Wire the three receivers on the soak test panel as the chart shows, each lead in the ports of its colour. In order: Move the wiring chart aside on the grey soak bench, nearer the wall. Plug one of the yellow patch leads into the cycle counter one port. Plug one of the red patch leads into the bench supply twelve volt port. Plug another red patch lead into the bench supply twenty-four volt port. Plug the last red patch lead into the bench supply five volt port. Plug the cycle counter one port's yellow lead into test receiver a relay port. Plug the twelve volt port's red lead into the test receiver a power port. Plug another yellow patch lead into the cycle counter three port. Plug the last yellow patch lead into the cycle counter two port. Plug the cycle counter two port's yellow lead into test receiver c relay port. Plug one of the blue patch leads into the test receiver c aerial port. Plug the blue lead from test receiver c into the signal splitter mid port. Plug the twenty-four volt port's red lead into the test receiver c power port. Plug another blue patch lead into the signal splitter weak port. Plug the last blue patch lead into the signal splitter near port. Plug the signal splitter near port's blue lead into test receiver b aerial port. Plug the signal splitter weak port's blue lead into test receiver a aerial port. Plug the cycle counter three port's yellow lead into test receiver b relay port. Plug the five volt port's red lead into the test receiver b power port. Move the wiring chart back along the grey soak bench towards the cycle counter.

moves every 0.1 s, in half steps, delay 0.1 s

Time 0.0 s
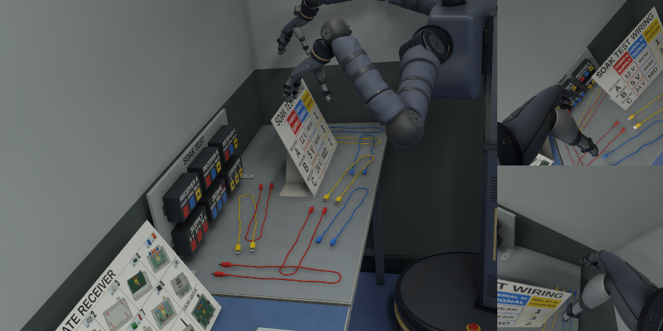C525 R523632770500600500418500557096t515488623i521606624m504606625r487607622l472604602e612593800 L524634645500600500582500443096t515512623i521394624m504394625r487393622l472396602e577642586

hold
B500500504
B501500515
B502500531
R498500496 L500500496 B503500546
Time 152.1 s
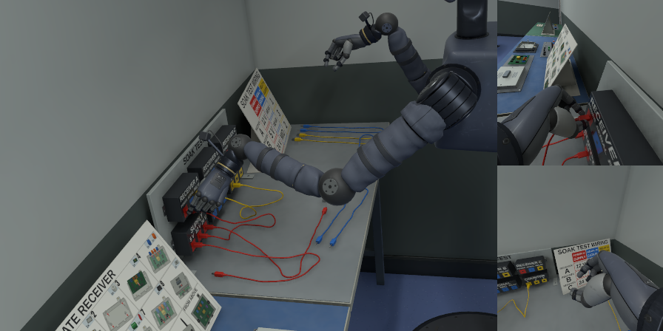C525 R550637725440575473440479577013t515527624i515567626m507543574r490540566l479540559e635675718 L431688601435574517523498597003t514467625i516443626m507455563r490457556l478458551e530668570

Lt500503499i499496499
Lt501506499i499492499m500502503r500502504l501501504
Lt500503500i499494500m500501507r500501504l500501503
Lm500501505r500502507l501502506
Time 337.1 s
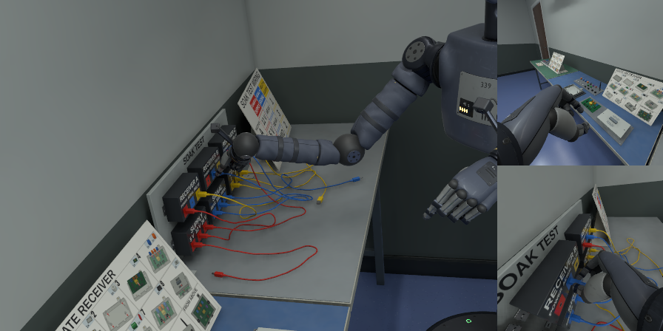C525 R449688656436574519531502595000t517537624i516558626m506545563r490543556l478542551e547675636 L562636476439575527560521577011t515472624i515435626m506457574r490460566l478461559e638679491

Rt504521491i505476489
Rt501507498i501492498
Rt500499500i500501500
Rt500498500i500502500
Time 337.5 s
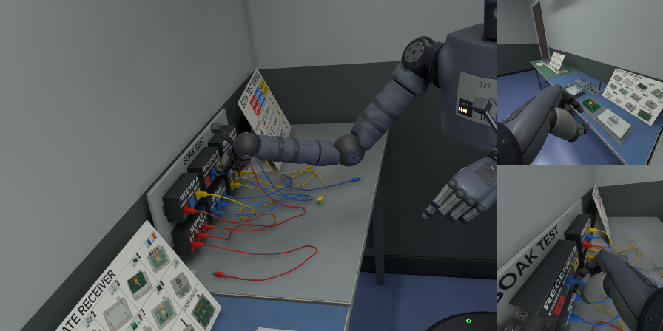C525 R449688655436574519531502595000t517536624i516559626m506545563r490543556l478542551e547676636 L562636476439575527560521577011t515472624i515435626m506457574r490460566l478461559e638679491

R500500500t500497500i500503500
Rt500496500i500503500
Rt499495500i499505499m500498503r500498504l500498504
Rm500499503l500499503
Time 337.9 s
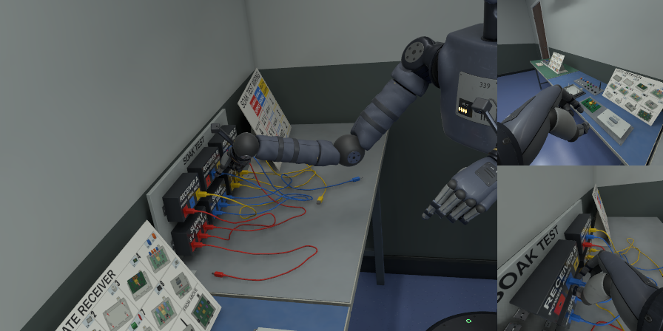C525 R449688655436574519531502595006t517533624i516562626m506545563r490543556l478542551e547676636 L562636476439575527560521577011t515472624i515435626m506457574r490460566l478461559e638679491

Rt499497500i500502499m500499507r500498507l501498506
Rm500500504r500500504l500500503
Rr500500502l500500503
Rm500500502r500500502l500500502
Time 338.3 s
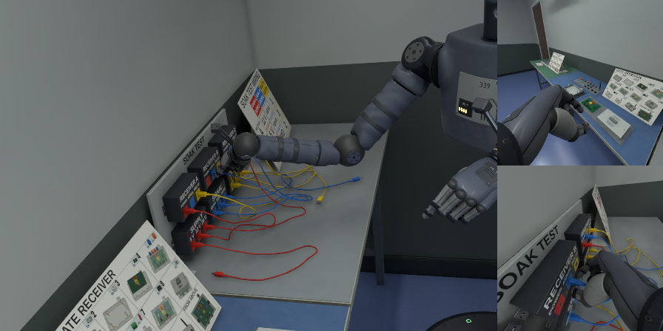C525 R449688655436574519531502595010t516529624i516565625m506543569r490541563l478540557e547676636 L562636476439575527560521577011t515472624i515435626m506457574r490460566l478461559e638679491

hold
Rm500500502r500500502
Rm500500502r500500502l501500501
R502496500t499499500i499501500m500500502
R508482498500496500500m500500502
R516468495500490500500m500500502l500499501e509510514
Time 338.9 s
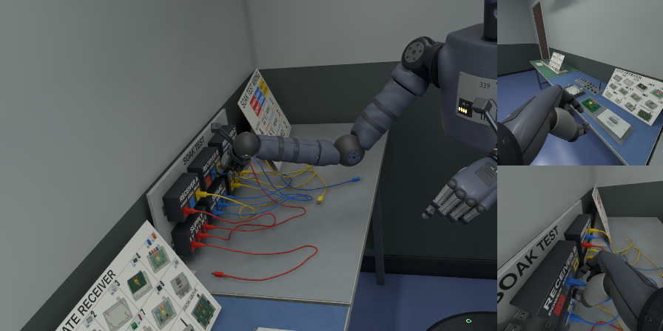C525 R449687655436574519530502595011t515528624i515566625m507543572r490541566l479540559e547676636 L562636476439575527560521577011t515472624i515435626m506457574r490460566l478461559e638679491

R520462497500480500500
R520460499500468500500
R524464501500462500500
R528468505500462500500
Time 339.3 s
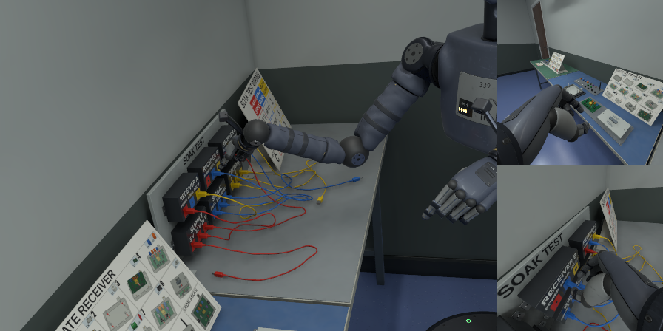C525 R453679654433574507513502599012t515528624i515566625m507543574r490541566l479539560e551679641 L562636476439575527560521577011t515472624i515435626m506457574r490460566l478461559e638679491

R530476509500462500500
R534482511500462500500
R539490514500462500500e544522558
R539496516500462500500
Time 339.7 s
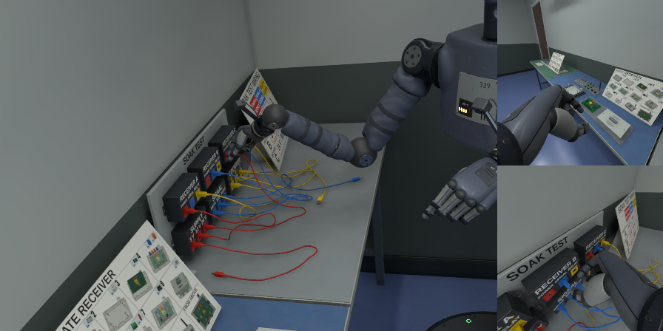C525 R460674655434574488485502599012t515528624i515566625m507543574r490541566l479539560e559685649 L562636476439575527560521577011t515472624i515435626m506457574r490460566l478461559e638679491

R539502520500462500500
R539504520500462500500
R537506521500462500500
R537510519500462500500
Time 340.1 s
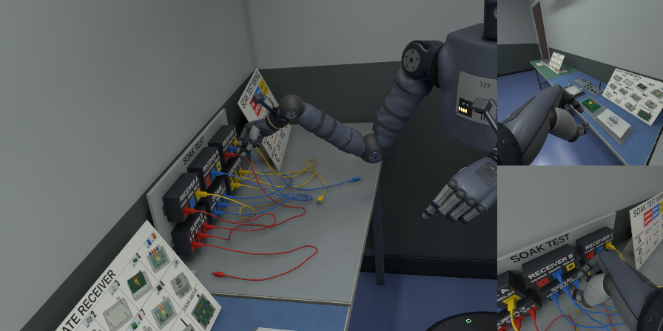C525 R469675659440574471458502591012t515528624i515566625m507543574r490541566l479539560e569689662 L562636476439575527560521577011t515472624i515435626m506457574r490460566l478461559e638679491

R537510519500462500500
R537512519500462500500
R535512521500462500500
R535514519500462500500
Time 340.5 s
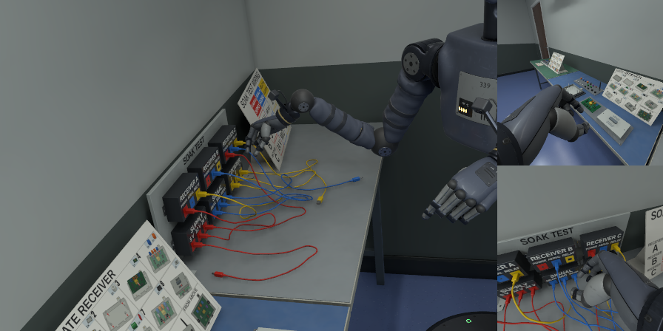C525 R477677662451575455434501575012t515528624i515566625m507543574r490541566l479539560e581690673 L562636476439575527560521577011t515472624i515435626m506457574r490460566l478461559e638679491

R535514519498462500500
R535514519498462500500
R533514517500462500500
R533514517500462500500
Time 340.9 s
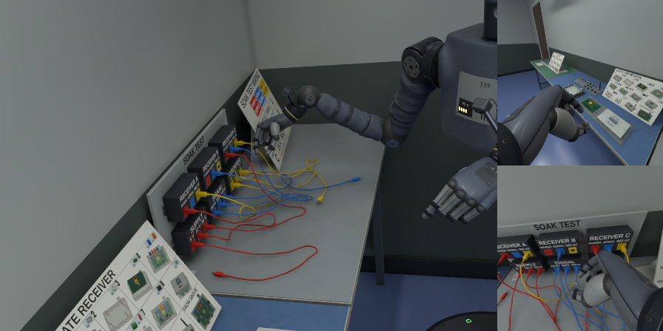C525 R485680665465574443416502554012t515528624i515566625m507543574r490541566l479539560e590688682 L562636476439575527560521577011t515472624i515435626m506457574r490460566l478461559e638679491

R533516517500462500500
R533516517500462500500
R533516517500462500500
R533518517500462500500
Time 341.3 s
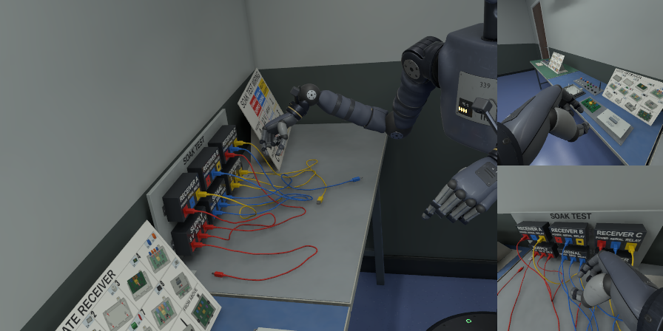C525 R492683669482575436404501528012t515528624i515566625m507543574r490541566l479539560e596684690 L562636476439575527560521577011t515472624i515435626m506457574r490460566l478461559e638679491

R533518515500462500500
R533518515500462500500
R533518515500462500500
R531516515500462500500
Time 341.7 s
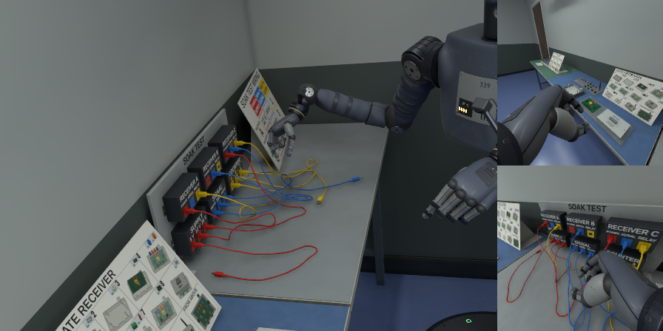C525 R500687672501575433400501500012t515528624i515566625m507543574r490541566l479539560e598681694 L562636476439575527560521577011t515472624i515435626m506457574r490460566l478461559e638679491

R531516515500462500500
R533518515500462500500
R533518515500462500500
R533518513500462500500
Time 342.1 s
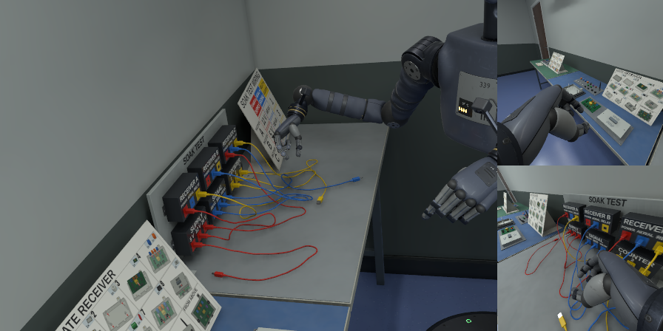C525 R508691675519574436404500472012t515528624i515566625m507543574r490541566l479539560e596677698 L562636476439575527560521577011t515472624i515435626m506457574r490460566l478461559e638679491

R533518513500460498500
R533518513500460498500
R531516513500462500500
R533516513500462500500
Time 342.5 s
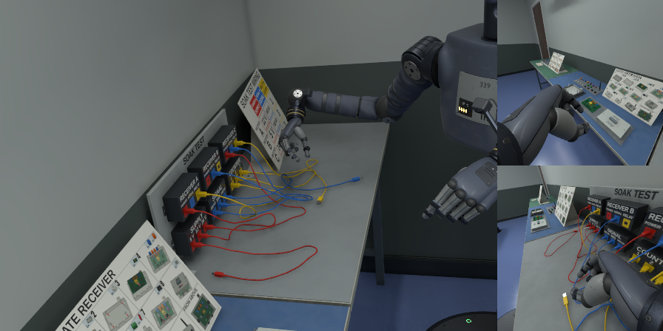C525 R516695678537574444416501446012t515528624i515566625m507543574r490541566l479539560e592674701 L562636476439575527560521577011t515472624i515435626m506457574r490460566l478461559e638679491

R532518511500462500500e487468525
R532518511500462500500e489454536
R533518513500462500500e487454533
R535518513500462500500e485460525
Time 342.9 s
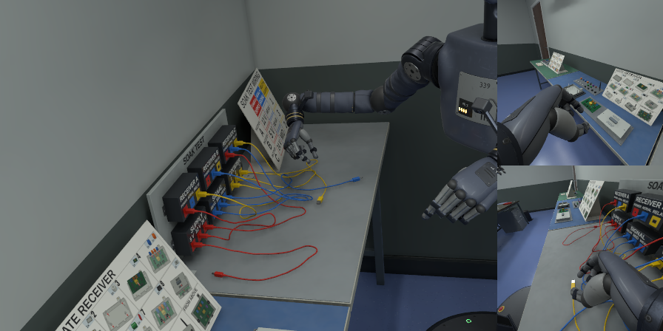C525 R523699681551574456434500425012t515528624i515566625m507543574r490541566l479539560e589667706 L562636476439575527560521577011t515472624i515435626m506457574r490460566l478461559e638679491

R532518511500462500500e483456525
R534518511500462500500e481452525
R534516511500462500500e479450521
R534518511500464500500e477450519
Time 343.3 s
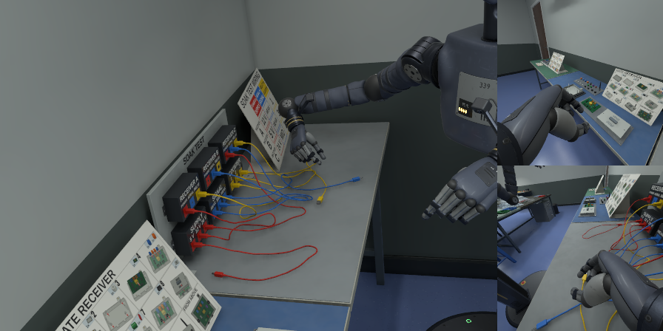C525 R531703684561574472458500409012t515528624i515566625m507543574r490541566l479539560e586658711 L562636476439575527560521577011t515472624i515435626m506457574r490460566l478461559e638679491

R532518511500464500500e476458513
R532520511500462500500e476468507
R534520511500462500500e478470505
R534520511500462500500e478470505
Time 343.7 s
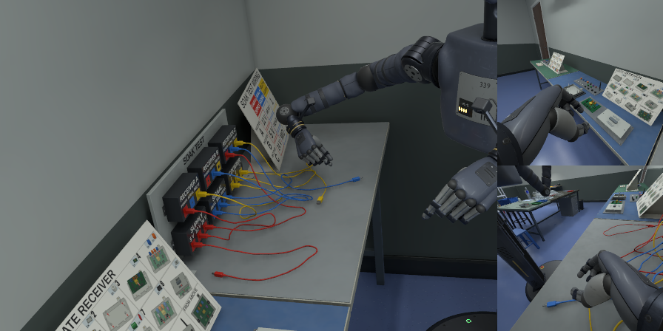C525 R538707687566574490485500401012t515528624i515566625m507543574r490541566l479539560e581649714 L562636476439575527560521577011t515472624i515435626m506457574r490460566l478461559e638679491

R534522511500462500500e478472503
R532524509500464500500
R530532509500474500500
R528540509500484500500
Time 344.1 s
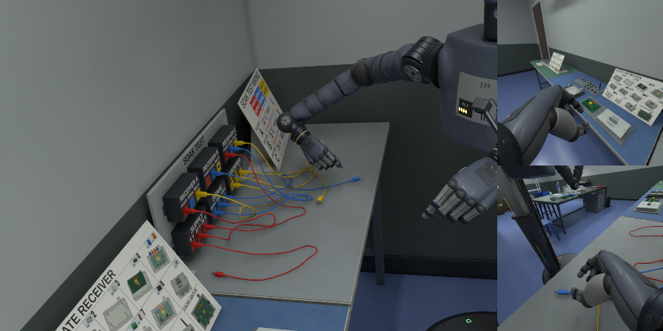C525 R545712690566574508512500401012t515528624i515566625m507543574r490541566l479539560e577644714 L562636476439575527560521577011t515472624i515435626m506457574r490460566l478461559e638679491

R520542505500492500500
R510536502
R504522500
hold
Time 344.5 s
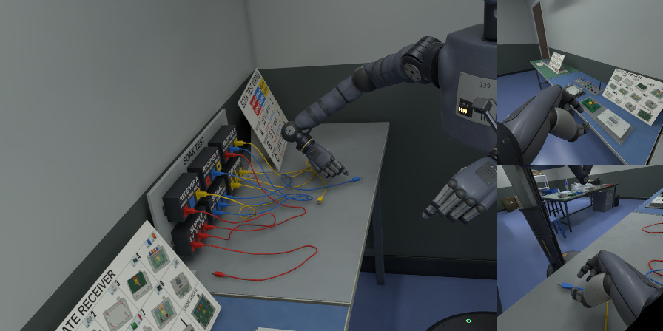C525 R549720691566574511517500401012t515528624i515566625m507543574r490541566l479539560e578648713 L562636476439575527560521577011t515472624i515435626m506457574r490460566l478461559e638679491

hold
hold
R514502499500496500500
R528508501500492500500
R534522501500488500500
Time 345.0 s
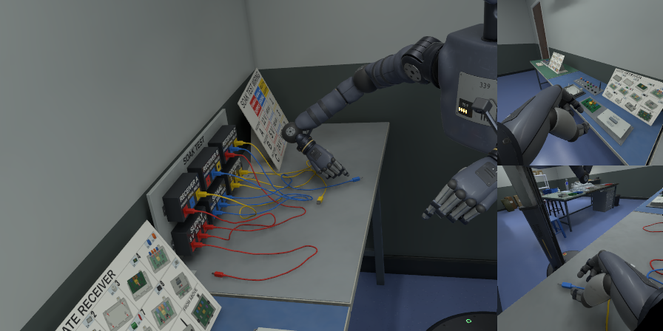C525 R550721691566574512518500402012t515528624i515566625m507543574r490541566l479539560e578649713 L562636476439575527560521577011t515472624i515435626m506457574r490460566l478461559e638679491

R534534499500486500500
R522536499500490500500
R508530500
R500520500
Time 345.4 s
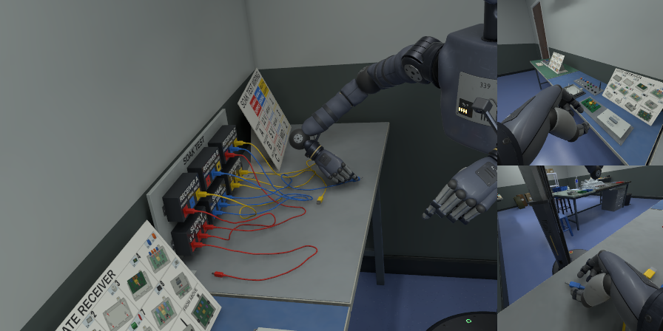C525 R557727692565574518526500404012t515528624i515566625m507543574r490541566l479539560e580651713 L562636476439575527560521577011t515472624i515435626m506457574r490460566l478461559e638679491

R502512500
Rt499500500
Rt500508498i501492498m500500499r500500499l500501498
Rt500517495i502485495m500500497r500500497l501500497
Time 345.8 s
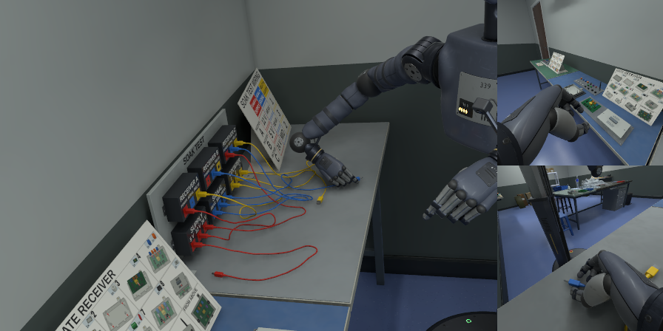C525 R557729691565574518527500404012t516528624i515566625m507543574r490541566l479539560e580653712 L562636476439575527560521577011t515472624i515435626m506457574r490460566l478461559e638679491

Rt501523493i503478493l501500497
Rm500500497r500500497l501501497
Rm500500497r500500497l501500497
Rt500517494i503484494m500500497l500500498
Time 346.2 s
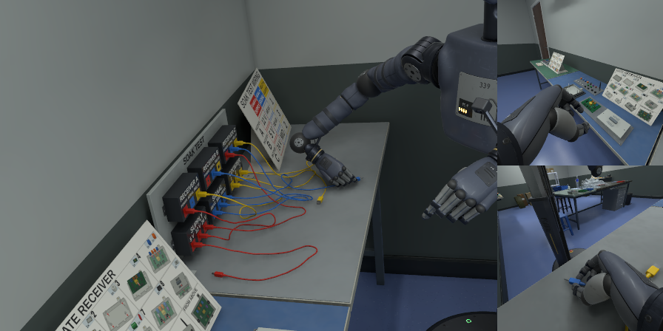C525 R557729692565574518527500404000t517536622i516558623m507543571r490541563l479539557e580653712 L562636476439575527560521577011t515472624i515435626m506457574r490460566l478461559e638679491

Rm500500497r500500497l500500498
R500500502t500518493m500500497l500500498
R498486500
R494466498i502482493m500500497r500501498l500501498
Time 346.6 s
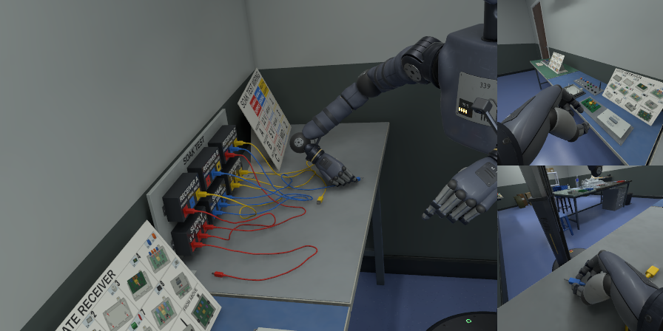C525 R557729692565574518526500404000t517537623i517558624m507543567r490540559l479540554e580653712 L562636476439575527560521577011t515472624i515435626m506457574r490460566l478461559e638679491

R490446498502512500500t500511497i501489496m500501498r500501498e501452520
R490436498502524500500t500504499i501494498m500501498
R490438500502532500500t500506499i501493498r499501498l500501499
R490444500502536500500t501507498m500501499
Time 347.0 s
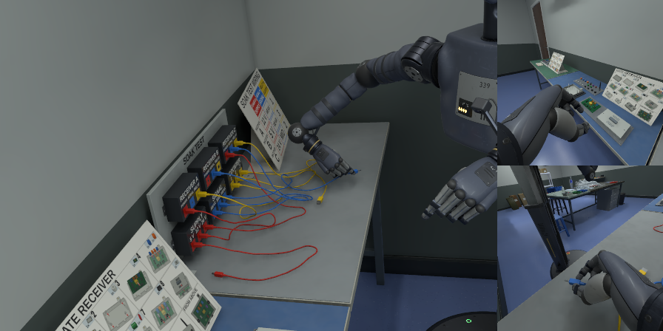C525 R555719691566574513518501402000t516536623i516558624m507544564r491541557l479541552e581644716 L562636476439575527560521577011t515472624i515435626m506457574r490460566l478461559e638679491

R490448500502538498500t501510497i501491497r499501499l500501499
R488450496502538498500t501507498i501493498r500501499
R484452493504538498500t501510497i501491497
R478454489504538498500t501506498i501494498e542520502
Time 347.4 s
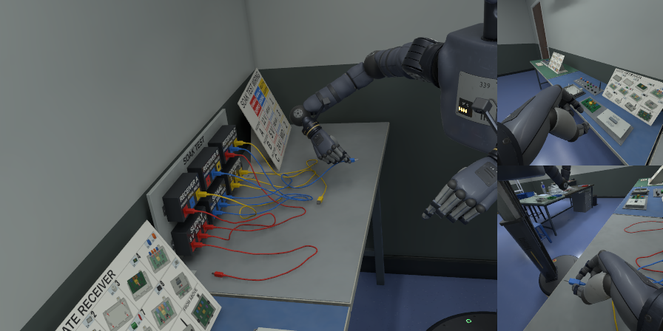C525 R552708690567574496491503400001t516536623i516558624m507545563r490542556l478542551e590640719 L562636476439575527560521577011t515472624i515435626m506457574r490460566l478461559e638679491

R473458485502538498500e536526499
R469464483502538498500e528520497
R467470479502536498500t501508498i501492498e522524493
R463476475502536498500e520528491
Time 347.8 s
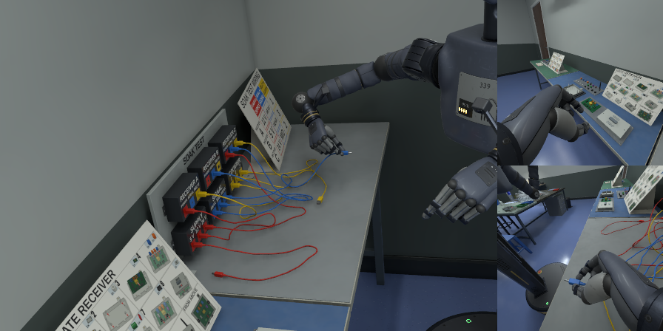C525 R547699687564573479464505407001t516536623i516559624m507545563r490543555l478542551e597644719 L562636476439575527560521577011t515472624i515435626m506457574r490460566l478461559e638679491

R463484471502538498500
R461488472504538496500
R461490472504538496500e514528489
R461490472502538498500e515534485
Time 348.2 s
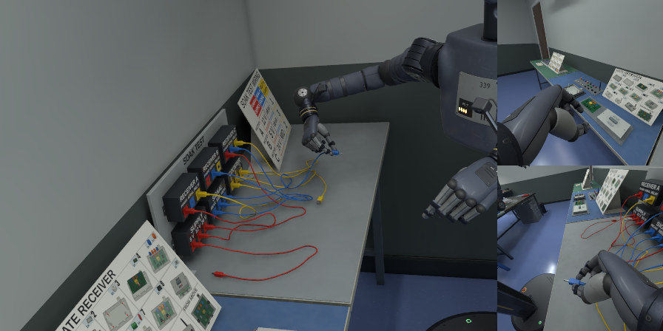C525 R538695681558573464440508421001t516536624i516559625m507545563r490543555l478542551e601648718 L562636476439575527560521577011t515472624i515435626m506457574r490460566l478461559e638679491

R461492472502538498500
R461492472502538498500
R463492469502538498500t502510497i502490497
R463490469502538496500t502512496i502487495
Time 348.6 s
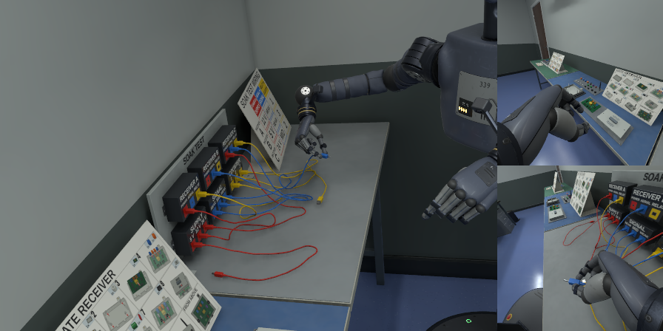C525 R529693674548572450420511441001t516536624i516559625m507545563r490543555l478542551e603653716 L562636476439575527560521577011t515472624i515435626m506457574r490460566l478461559e638679491

R463490469502538496500t501509498i501491497
R463490469502538496500
R463490469502538496500t501511496i502489496
R463490469502538496500t501509497i502491497e500490506
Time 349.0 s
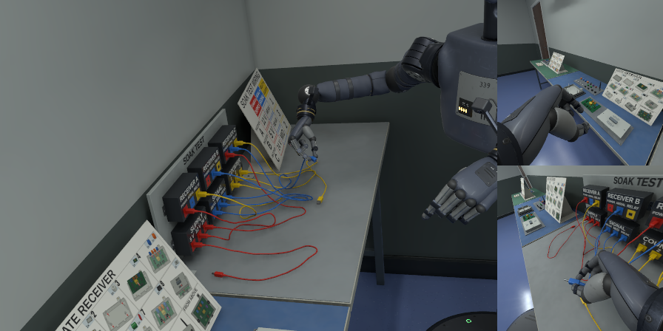C525 R521691667534572439407515465001t517536624i516558625m507545563r490543555l478542551e605654716 L562636476439575527560521577011t515472624i515435626m506457574r490460566l478461559e638679491

R463490469500538496500e496486508
R463490467500538496500i501491497e492488506
R465490467500538496500e490506496
R465492467500538494500e486514493
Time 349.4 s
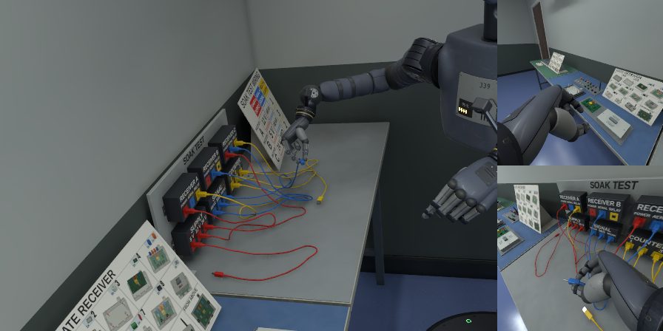C525 R512689660519571432402518492000t517536624i516558625m507545563r490543555l478542551e604652717 L562636476439575527560521577011t515472624i515435626m506457574r490460566l478461559e638679491

R463490469500538494500
R463490469500538494500
R463490467498538494500
R463490467498538494500
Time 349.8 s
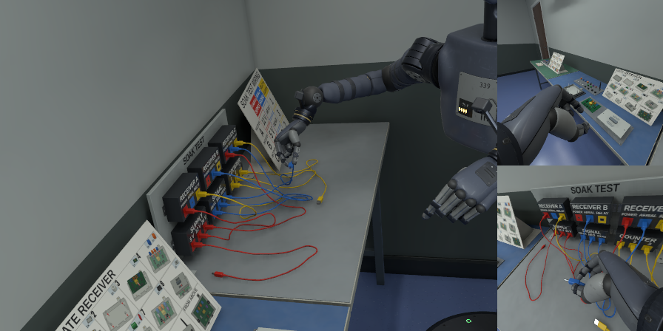C525 R503687653503571430404523519000t517536624i516558625m507545563r490543555l478542551e599652716 L562636476439575527560521577011t515472624i515435626m506457574r490460566l478461559e638679491

R463490467498538494500
R465490467498538494500
R465490467498538494500
R463490467496538494500
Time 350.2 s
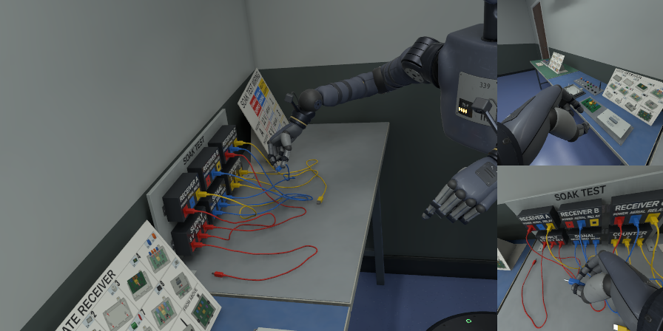C525 R495685646486570430414527544000t517536624i516558625m507545563r490543555l478542551e590653715 L562636476439575527560521577011t515472624i515435626m506457574r490460566l478461559e638679491

R463490465496538494500
R463492467496538494500
R463490467496538494500
R465492467494536494500e436512460
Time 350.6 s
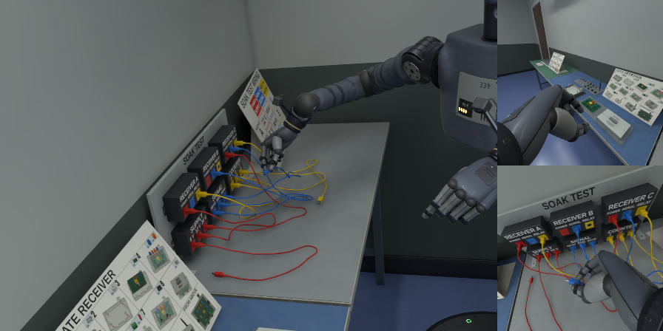C525 R486683639470569434431532565000t517536624i516558625m507545563r490543555l478542551e576652710 L562636476439575527560521577011t515472624i515435626m506457574r490460566l478461559e638679491

R465492467494536494500
R465492467494536494500
R463490463494536496500
R463492463494536496500
